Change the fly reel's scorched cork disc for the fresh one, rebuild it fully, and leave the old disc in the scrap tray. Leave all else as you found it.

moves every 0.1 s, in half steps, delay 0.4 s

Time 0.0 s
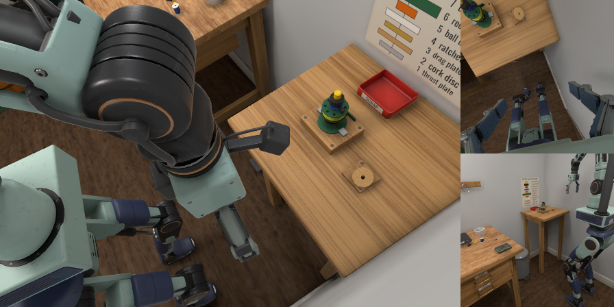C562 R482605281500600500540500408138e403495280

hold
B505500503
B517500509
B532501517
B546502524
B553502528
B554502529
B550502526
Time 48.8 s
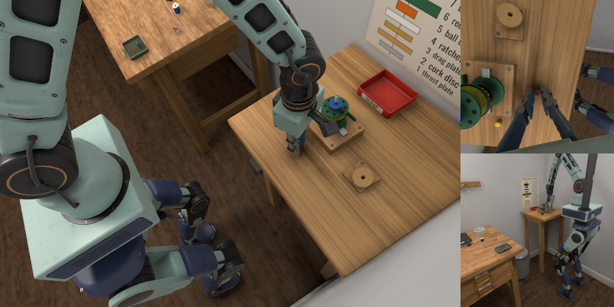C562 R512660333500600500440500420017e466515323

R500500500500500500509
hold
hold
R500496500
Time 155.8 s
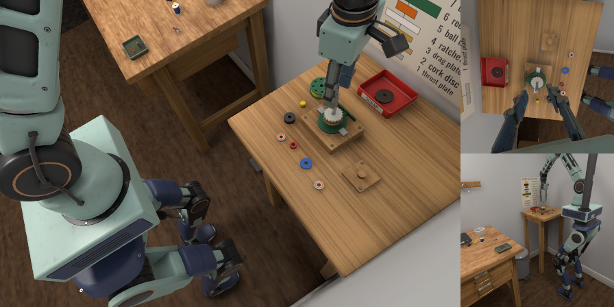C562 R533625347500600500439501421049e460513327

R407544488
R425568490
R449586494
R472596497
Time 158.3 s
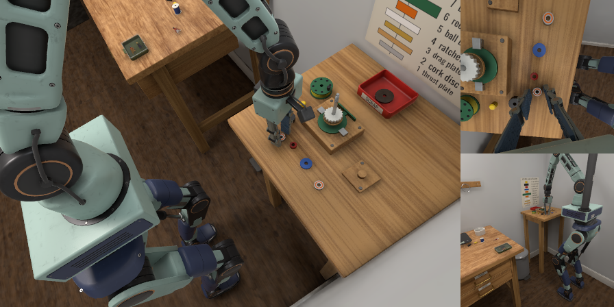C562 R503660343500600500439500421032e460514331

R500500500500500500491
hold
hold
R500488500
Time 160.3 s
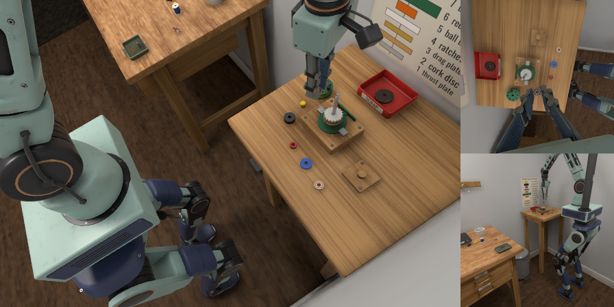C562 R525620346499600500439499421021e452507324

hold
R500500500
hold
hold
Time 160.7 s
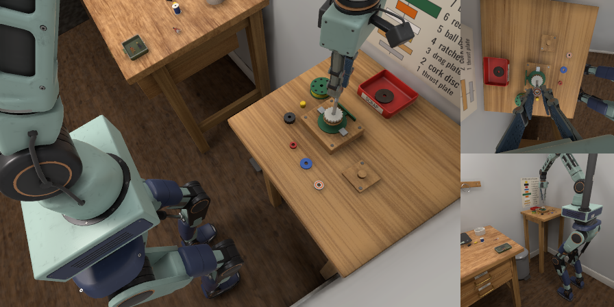C562 R534624347500600500439500421021e459512327

hold
R500504497
R501508496
R501510499
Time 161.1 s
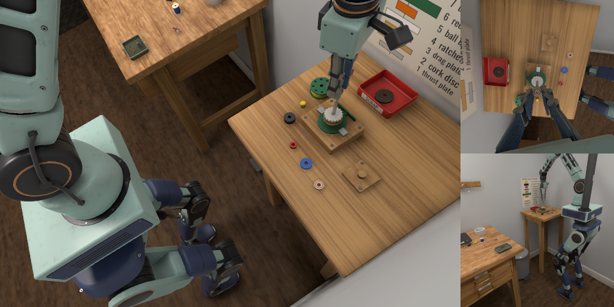C562 R534624347500600500439500421021e459512327

R500510500
hold
R500502500
hold
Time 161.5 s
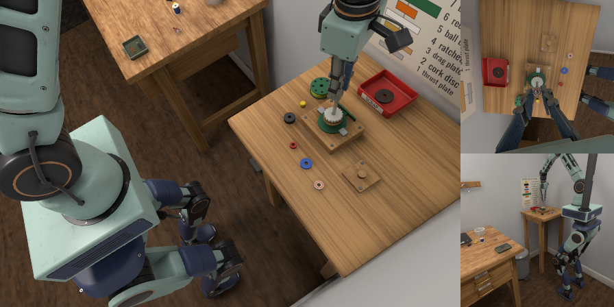C562 R534626346500600500439500421021e459513327

hold
R500510500
R500524500
R500542500
R500554500
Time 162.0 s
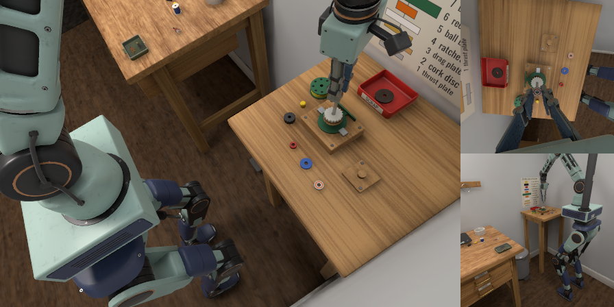C562 R534627347500600500439500421021e460513327

R500558500
R500554500
R500540500
R500524500
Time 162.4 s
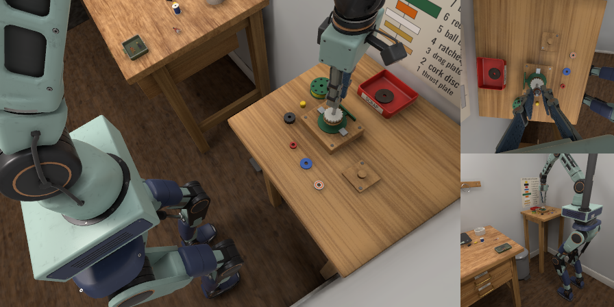C562 R534633347500600500439500421021e462515328

R500510500
hold
hold
R500502500500500500510
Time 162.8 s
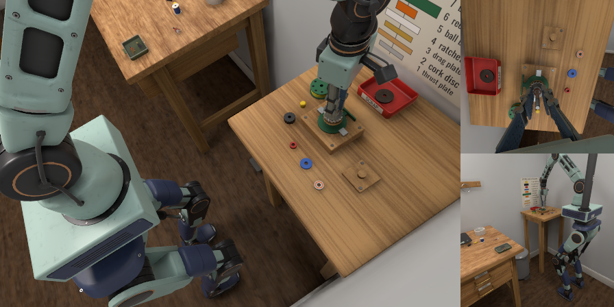C562 R534643347500600500439500421021e466519330

hold
hold
hold
R500492500
R500480500
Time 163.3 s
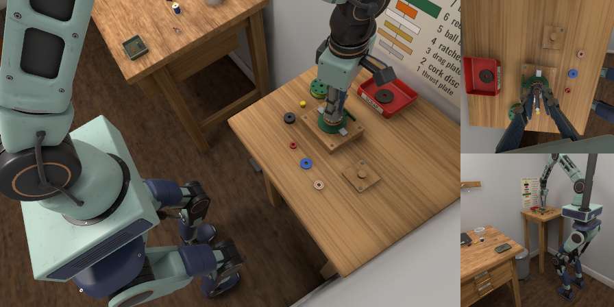C562 R534644347500600500439500421021e466520330

R500456500
R500430500
R500414503
R499416507
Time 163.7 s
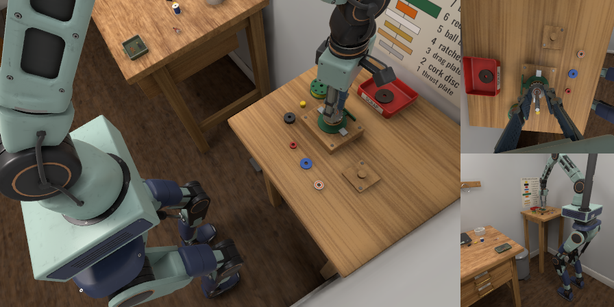C562 R534644347500600500439500421031e466520330

R497434525
R497464554
R495494581500500500537
R494518599
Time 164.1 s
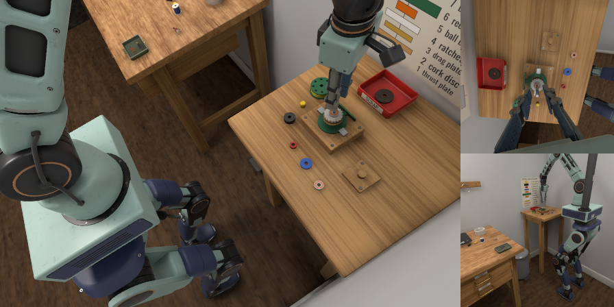C562 R534630347500600500439500421031e461514328

R494540599
R494566582
R496584558500500500500
R498594533
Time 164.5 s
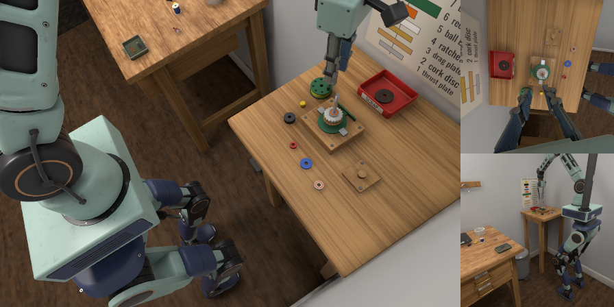C562 R533621357500600500439500421032e458513331

R500584514
R500558503
R499534499
R499518499
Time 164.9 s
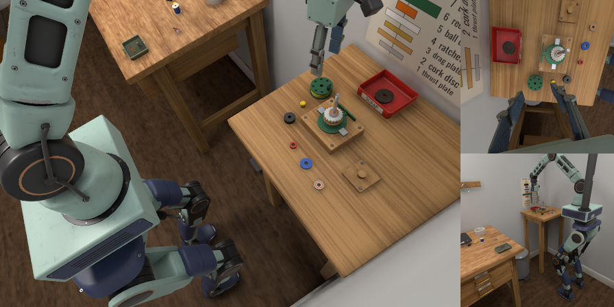C562 R531634375500600499439499421068e462523341

R500506500
hold
hold
R501512499
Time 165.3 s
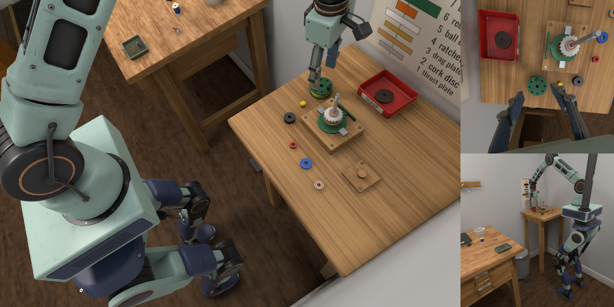C562 R531648377500600500439500421068e466529345

R501524499
R501540499
R501548501
R501544501
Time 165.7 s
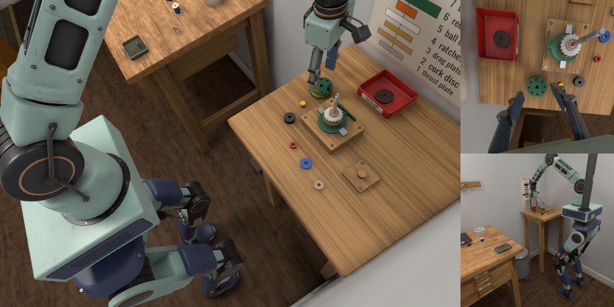C562 R531649377500600500439500421068e466529345

R500532500
R501514499
hold
hold
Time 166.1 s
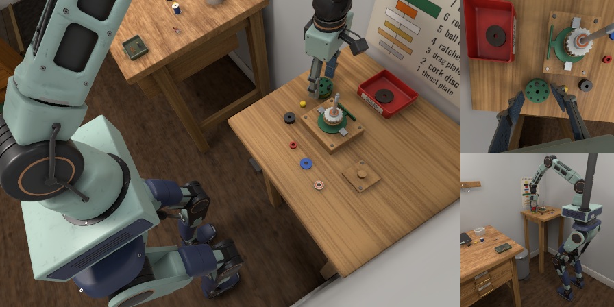C562 R531658377500600500439500421068e468534346

R500500500500500500483
hold
hold
hold
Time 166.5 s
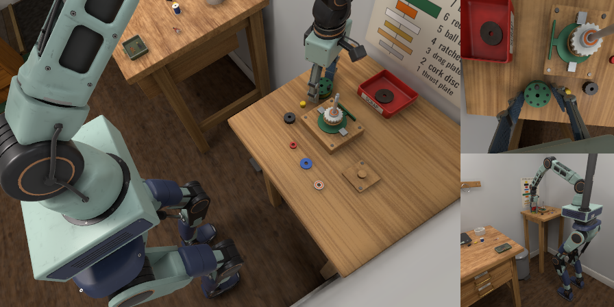C562 R532661377500600500439500421068e470536347

hold
R500500500500500500492
hold
hold
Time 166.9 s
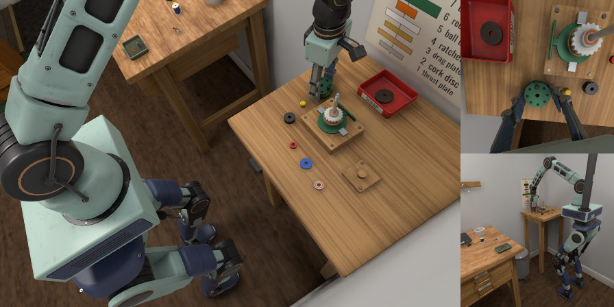C562 R532661377500600500439500421056e470536347

R500488500
R500474500
R500448500
R499428501
R500408500
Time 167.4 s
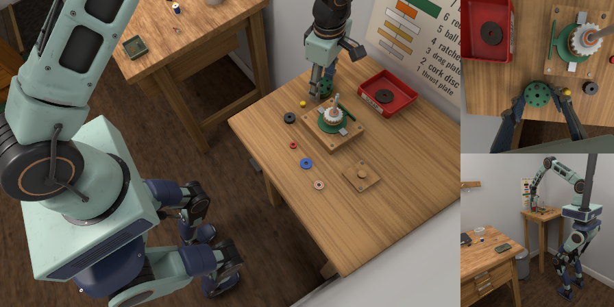C562 R532661377500600500439500421056e470536347

R500400497
R501398484
R502404470
R503424443
